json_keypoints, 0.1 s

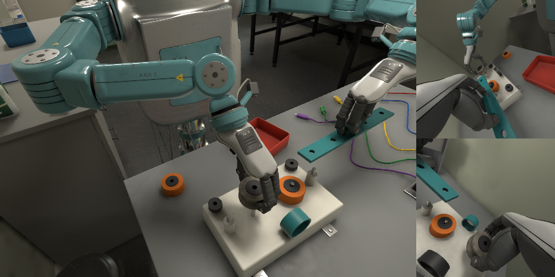R 570 -66 143, 0 0 -100, 100 9 0, 53, tips 16 14 125, 21 82 126, 4 81 126. L 559 184 196, 0 0 -100, -12 99 -1, 29, tips 16 -20 124, 21 -77 126, 4 -51 124. Base. Camera 796 -241 523, -70 28 -66, 42 91 -6
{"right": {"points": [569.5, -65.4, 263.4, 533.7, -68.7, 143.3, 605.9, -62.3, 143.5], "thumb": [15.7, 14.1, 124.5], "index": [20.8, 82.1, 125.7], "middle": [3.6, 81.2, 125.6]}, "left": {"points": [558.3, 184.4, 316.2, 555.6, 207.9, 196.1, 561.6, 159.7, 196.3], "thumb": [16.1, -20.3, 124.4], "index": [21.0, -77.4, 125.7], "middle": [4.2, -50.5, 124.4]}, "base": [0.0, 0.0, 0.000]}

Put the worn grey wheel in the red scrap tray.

{"right": {"points": [527.5, -60.3, 273.4, 498.7, -67.5, 153.6, 555.0, -53.9, 153.2], "thumb": [16.4, 33.8, 121.5], "index": [20.3, 68.8, 124.4], "middle": [4.0, 73.1, 124.2]}, "left": {"points": [558.2, 184.3, 317.2, 556.5, 200.4, 197.1, 560.7, 167.3, 197.3], "thumb": [16.1, -29.3, 123.4], "index": [20.5, -68.0, 124.6], "middle": [4.3, -50.3, 124.3]}, "base": [-0.1, -0.1, 0.000]}
